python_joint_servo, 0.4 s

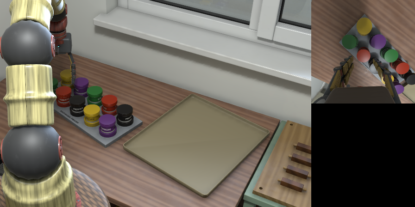R joints -51 37 27 67 1 49 0, 466 545 132, -2 0 -100, 76 -65 -1, 68. Torso joints 282. Base. Camera -318 -705 1117, 57 56 -60, 71 -70 2
arm.servo_j([-0.890, 0.644, 0.466, 1.176, 0.020, 0.857, 0.007])
arm.gripper.move(0.068)
torso.move(0.282)
base.move(0.000, 0.000, 0.000)

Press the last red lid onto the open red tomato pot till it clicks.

arm.servo_j([-0.890, 0.493, 0.495, 1.307, 0.020, 0.853, 0.008])
